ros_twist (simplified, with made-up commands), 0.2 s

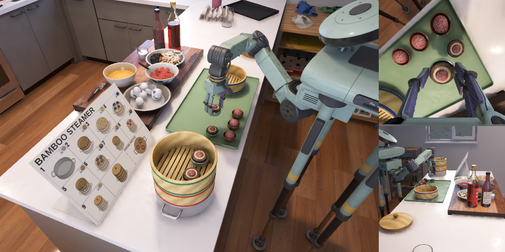R 496 250 113, 0 -1 -100, 25 97 -1, 57. Base. Camera 11 974 809, 48 -55 -68, -75 -66 0

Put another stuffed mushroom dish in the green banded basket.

twist: {linear: {x: -0.051, y: 0.206, z: 0.115}, angular: {x: 0.03, y: 0.00, z: 0.00}}
gripper: {position: 0.049}
cmd_vel: {linear: {x: 0.000, y: 0.000}, angular: {z: 0.00}}
